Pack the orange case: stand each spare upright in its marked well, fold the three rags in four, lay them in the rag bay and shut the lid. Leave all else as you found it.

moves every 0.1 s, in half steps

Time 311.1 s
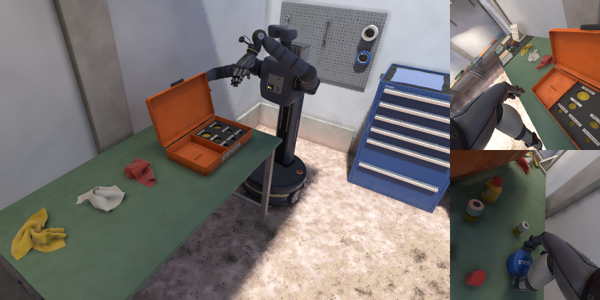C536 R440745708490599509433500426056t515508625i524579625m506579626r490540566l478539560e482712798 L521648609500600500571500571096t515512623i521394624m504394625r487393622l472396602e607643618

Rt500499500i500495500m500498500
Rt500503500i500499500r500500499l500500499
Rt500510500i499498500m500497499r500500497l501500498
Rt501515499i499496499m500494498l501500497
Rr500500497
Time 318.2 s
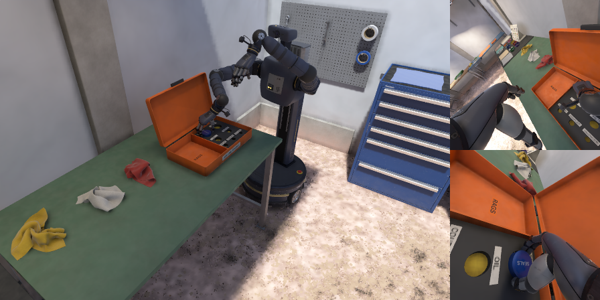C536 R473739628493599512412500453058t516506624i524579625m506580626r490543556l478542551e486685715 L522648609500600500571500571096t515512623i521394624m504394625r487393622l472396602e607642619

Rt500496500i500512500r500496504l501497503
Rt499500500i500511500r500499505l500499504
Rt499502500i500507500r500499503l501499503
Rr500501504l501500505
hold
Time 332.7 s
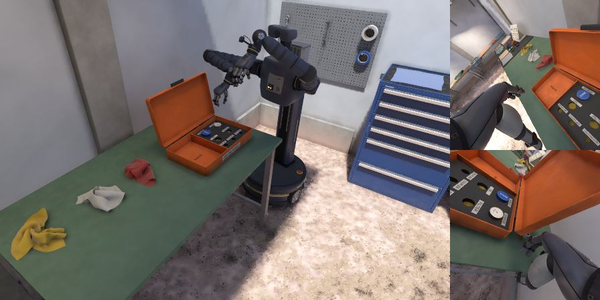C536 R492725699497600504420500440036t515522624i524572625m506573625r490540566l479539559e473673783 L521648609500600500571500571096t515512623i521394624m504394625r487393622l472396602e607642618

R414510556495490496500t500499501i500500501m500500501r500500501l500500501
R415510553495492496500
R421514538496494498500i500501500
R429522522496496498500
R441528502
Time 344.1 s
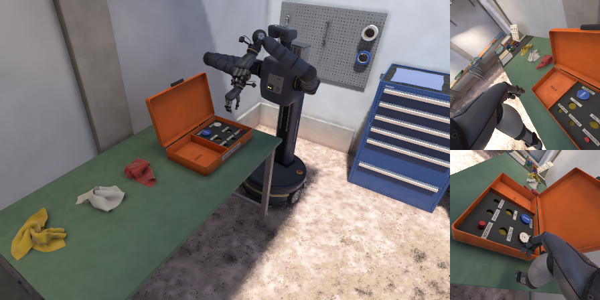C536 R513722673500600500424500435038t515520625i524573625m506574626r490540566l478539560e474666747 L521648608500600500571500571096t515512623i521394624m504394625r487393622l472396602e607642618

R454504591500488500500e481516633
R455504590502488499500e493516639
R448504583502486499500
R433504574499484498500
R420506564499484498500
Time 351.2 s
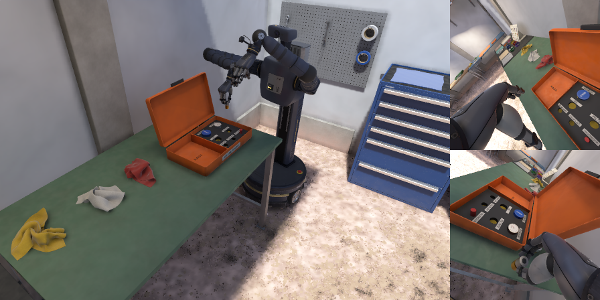C536 R506718687505600495431500428017t515530624i524562625m506561625r490543556l478542551e472669777 L521648609500600500571500571096t515512623i521394624m504394625r487393622l472396602e607642619

R537494411501512502500e500464366
R525496405500512503500e511474376
R517496401498512501500e519482387
R516496402498510501500e525488395
R514496401498510501500e532488400
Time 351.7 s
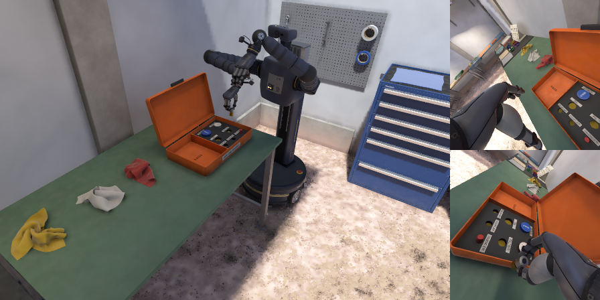C536 R512717661503600495423499436017t515530624i524562625m506561625r490543556l478542551e476663744 L521648608500600500571500571096t515512623i521394624m504394625r487393622l472396602e607642618

R514496401497512502500
R508498403497510502500
R500500402498506501500
R490502402
R481504403498502501500
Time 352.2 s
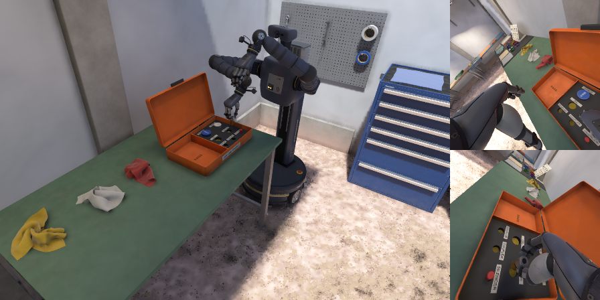C536 R512717634502600495419498441017t515530624i524562625m506561625r490543556l478542551e485663721 L521648608500600500571500571096t515512623i521394624m504394625r487393622l472396602e607642618

R477504404e539512440
R476504407e540512444
R479504413e539516450
R481506423e541518451
R481504436
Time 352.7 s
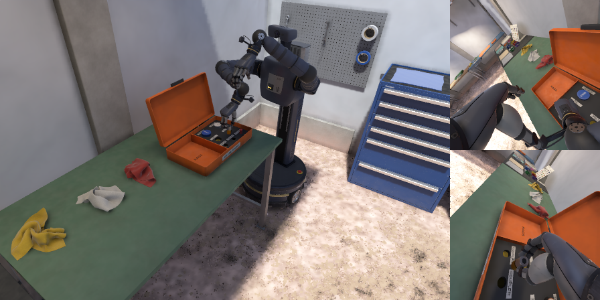C536 R507719611502600495419498441017t515530624i524562625m506561625r490543556l478542551e497668706 L521648608500600500571500571096t515512623i521394624m504394625r487393622l472396602e607642618

R484506447e530526467
R488514461e520536474
R490522475e512536483
R491526485e505530491
R493528490e502532493
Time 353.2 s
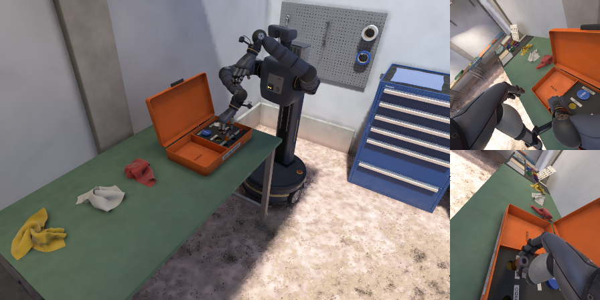C536 R504724603501600494419498441017t515530624i524562625m506561625r490543556l478542551e502675699 L521648608500600500571500571096t515512623i521394624m504394625r487393622l472396602e607642618

R495532494e502530493
R495530494e502524496
R496522495
R499514498
R498506501
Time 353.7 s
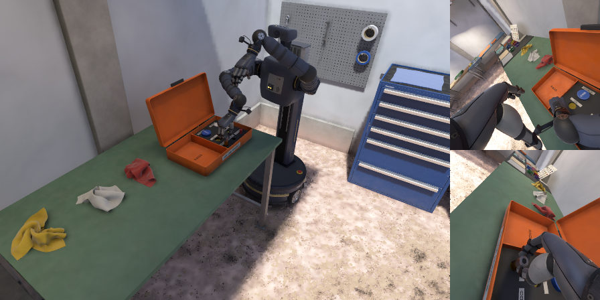C536 R504730601501600494419497441017t515530624i524562625m506561625r490543556l478542551e503681698 L521648608500600500571500571096t515512623i521394624m504394625r487393622l472396602e607642619

R498502501
hold
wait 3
R502500499
hold
R501502502t501512497i499495499m500492497
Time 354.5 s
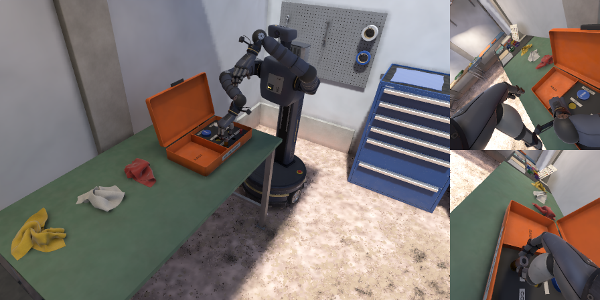C536 R504731601501600494419497441017t515530624i524562625m506561625r490543556l478542551e503682698 L521648608500600500571500571096t515512623i521394624m504394625r487393622l472396602e607642618

R501506502
R500510500
R500510500
R500512500
R500512500
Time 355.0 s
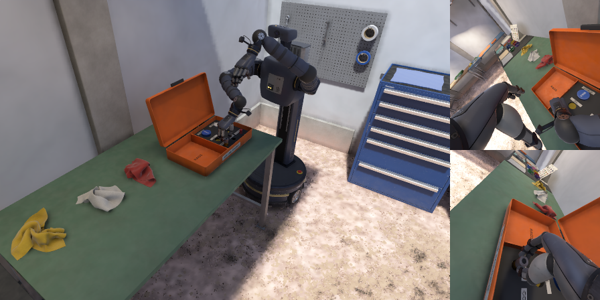C536 R504733601501600494419497441017t515530625i524562626m506561625r490543556l478542551e503683698 L521648608500600500571500571096t515512623i521394624m504394625r487393622l472396602e607642618

R500510500
R501506502
hold
hold
hold
Rt501506498i500498499m500496498
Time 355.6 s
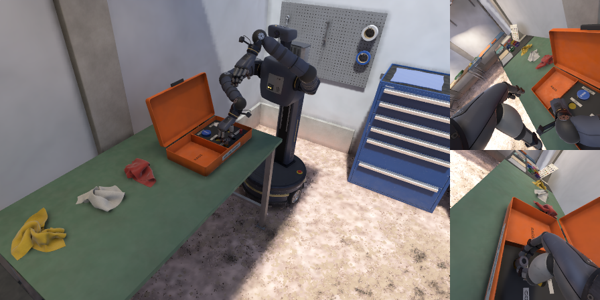C536 R504735601501600494419497441017t515530625i524562626m506561625r490543556l478542551e503684698 L521648608500600500571500571096t515512623i521394624m504394625r487393622l472396602e607642618

Rt501500500i500499500m500499500
Rt500499500i500502500m500502500
Rt499498500i500503500m500503500
Rt499497500i500504500m500504500
Rt500493500i500507500m500508500r500499502l500499501
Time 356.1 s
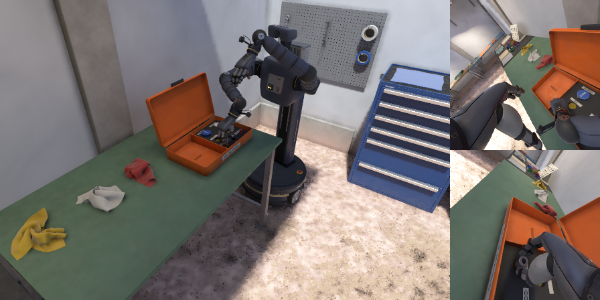C536 R504735601501600494419497441025t515526625i524566626m506565626r490543556l478542551e503684698 L521648608500600500571500571096t515512623i521394624m504394625r487393622l472396602e607642618

Rt500495500r500497503l501497503
Rt500498500r500499505l500499504
Rr500499503l500499503
Rr500501504l501499505
Rr500500504l501499504
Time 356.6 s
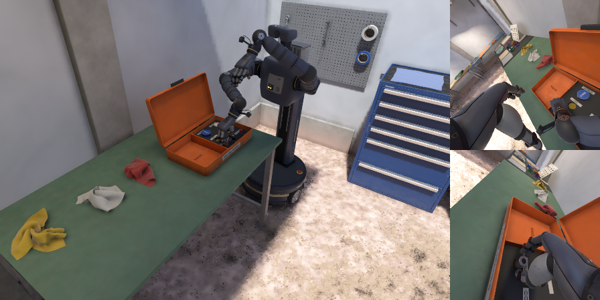C536 R504735601501600494419497441034t515523625i524571626m506571626r490541562l479539557e503684698 L521648608500600500571500571096t515512623i521394624m504394625r487393622l472396602e607642618

Rl501500504
Rr500500502
Rr500499501l500500501
Rr500499501
R500494500t500498500i500502500m500502500r500499501
R500484500
R500466500
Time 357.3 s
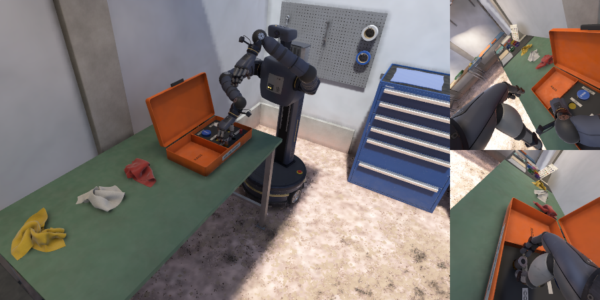C536 R504734601501600494419497441036t515521625i524573626m506573626r490540566l479539560e503683698 L521648608500600500571500571096t515512623i521394624m504394625r487393622l472396602e607642618

R498450501
R503446520
R511456550500498500500e461464535
R519472577502498499500
R520486595502498499500
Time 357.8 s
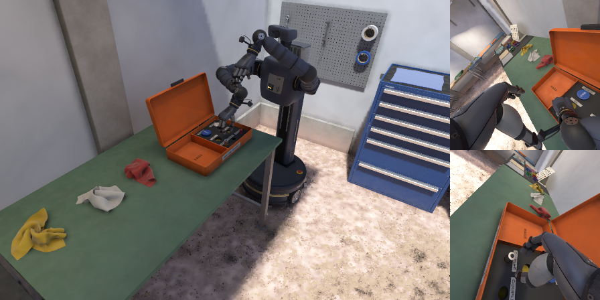C536 R506722610501600494420497441037t515521625i524573626m506573626r490540566l479539560e496676705 L522648608500600500571500571096t515512623i521394624m504394625r487393622l472396602e607642618

R522494601500498497500
R522496601502498496500
R525496602
R525496602503498498500e462490559
R521498603503496498500e465488562
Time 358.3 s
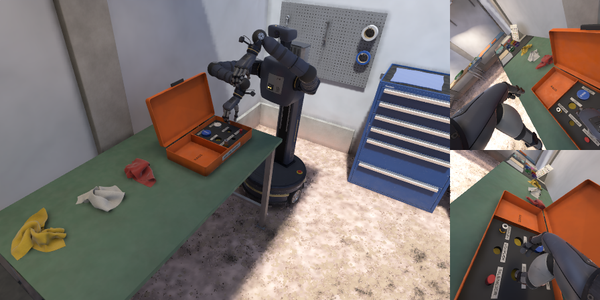C536 R511721635503600493420498439037t515521625i524573626m506573626r490540566l479539560e482674722 L521648608500600500571500571096t515512623i521394624m504394625r487393622l472396602e607642618

R515498605502496496500
R502500604500494497500
R486504604499492496500
R478508603499490496500
R476508604499490496500e473508619
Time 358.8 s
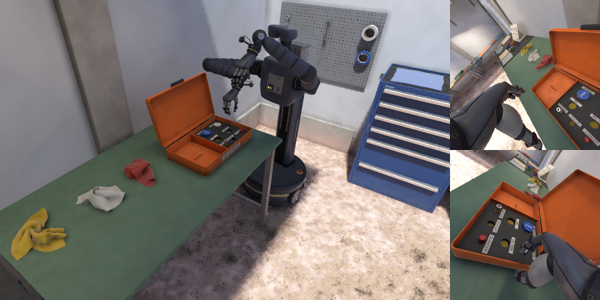C536 R511721665506600492425499434037t515521625i524573626m506573626r490540566l479539560e473676745 L521648608500600500571500571096t515512623i521394624m504394625r487393622l472396602e607642618

R477506601498490497500
R477506601498490497500
R470508599498490497500
R459508594498490494500
R444510581498490494500
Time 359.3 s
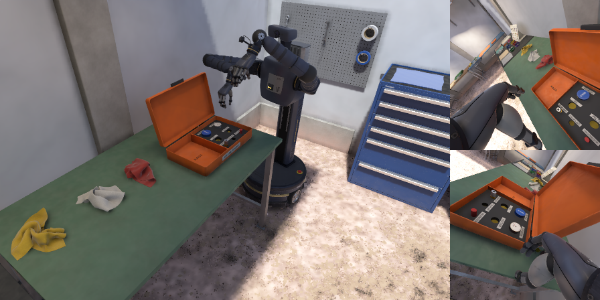C536 R503723691510599490431500428037t515521625i524573626m506573626r490540566l479539560e472680783 L521648608500600500571500571096t515512623i521394624m504394625r487393622l472396602e607642618

R426512567496490495500
R415514557495488494500
R410514554495488494500
R410514544496488495500
R412516527496490495500
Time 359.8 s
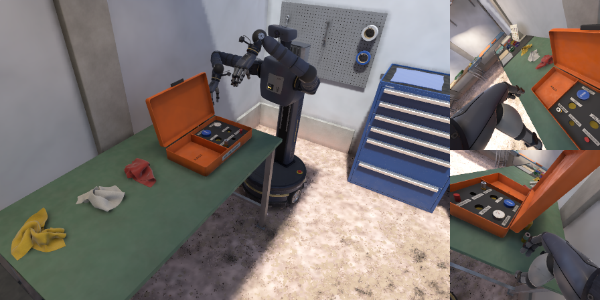C536 R482726706516598488439500421037t515521625i524573626m506573626r490540566l479539560e486685813 L522648609500600500571500571096t515512623i521394624m504394625r487393622l472396602e607642618

R423516491498494497500
R440512445
R455510416500498500500e450496422 Le500500500
R463510412
R471510424
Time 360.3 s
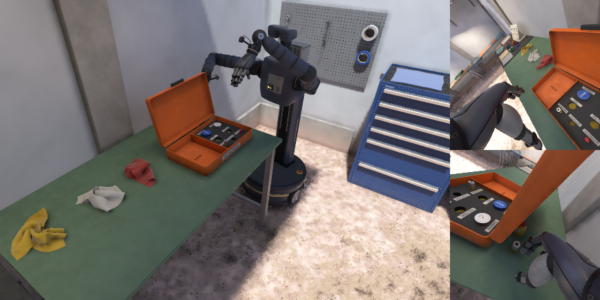C536 R466730693519597487442501419037t515521625i524573626m506573626r490540566l479539560e478685800 L521648608500600500571500571096t515512623i521394624m504394625r487393622l472396602e607642618

R486514433
R496518445
R500522460
R500526474
R503530488
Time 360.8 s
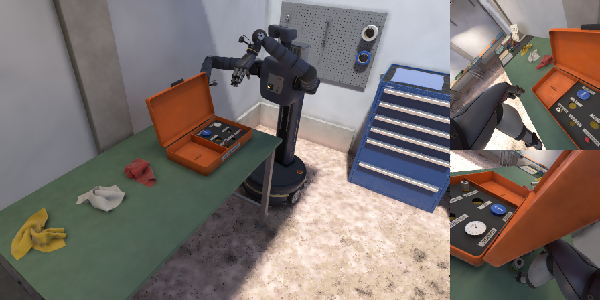C536 R464735680519597487442501419037t515521625i524573626m506573626r490540566l479539560e473687787 L521648608500600500571500571096t515512623i521394624m504394625r487393622l472396602e607642618

R504528495
R503522498
R502516499
hold
hold
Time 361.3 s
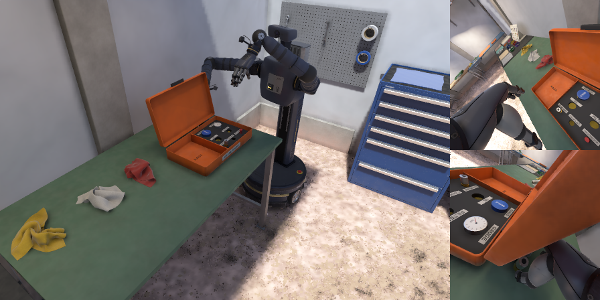C536 R464740680519597487442500419037t515521625i524573626m506573626r490540566l479539560e473688787 L521648608500600500571500571096t515512623i521394624m504394625r487393622l472396602e607642618

hold
Rt500507500i500494500m500494500
hold
Rt500506500i500494500m500494500
Rt500506500i500494500m500494500
Rt500505500i500494500m500494500
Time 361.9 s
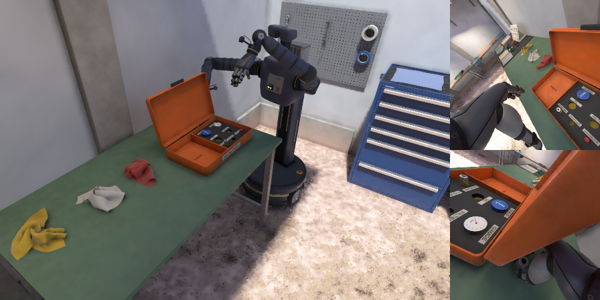C536 R464740680518597487442500419022t515528625i524565626m506565626r490540566l479539560e473688787 L521648609500600500571500571096t515512623i521394624m504394625r487393622l472396602e607642618

Rt500505500i500494500m500494500
Rt500501499i500493499m500499499
Rt501507498i499498499m500497498
Rt501512497i499498499m500496498r500501498l500501498
Rt502514496i499497498m500495498r500500497l501500497
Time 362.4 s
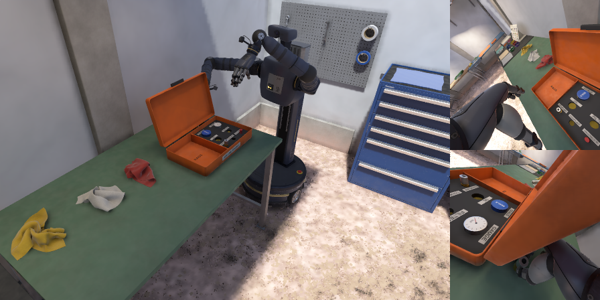C536 R464740680518597487442500419018t515529625i524562626m507563625r490540565l479539559e473688787 L521648608500600500571500571096t515512623i521394624m504394625r487393622l472396602e607642618

Rt501511498i499496499m499496499r500500497l501500497
Rt501510497m499495498r500500497l501500497
Rr500500497
Ri499495498r500500497l500500498
Rr500500497l500500498
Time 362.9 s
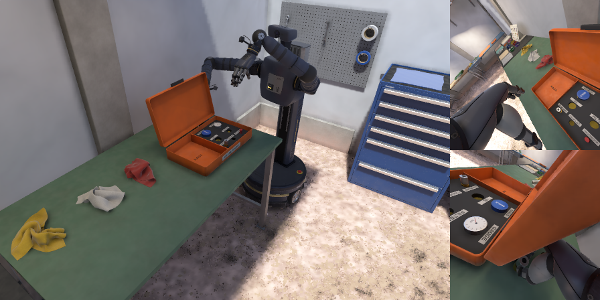C536 R464740680518597487442500419017t515530624i524562626m506563625r490540560l479539555e473688787 L521648608500600500571500571096t515512623i521394624m504394625r487393622l472396602e607642618

R500494503i499495498l500501498
R498484504t501511497r500501498l500501498
R501474512l500501498
R508468527
R518466547t500511497m500494498r499501499l500501499
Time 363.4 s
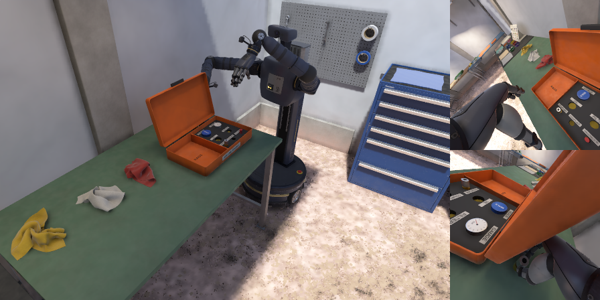C536 R465736682518597487442500419017t515530624i524562625m506563625r490541557l479541552e474687790 L521648608500600500571500571096t515512623i521394624m504394625r487393622l472396602e607642618

R528470566t500512497i499494499
R540470575t501513497r500501499
R550468575500500500500r500501499
R561462566m500493497
R571460556
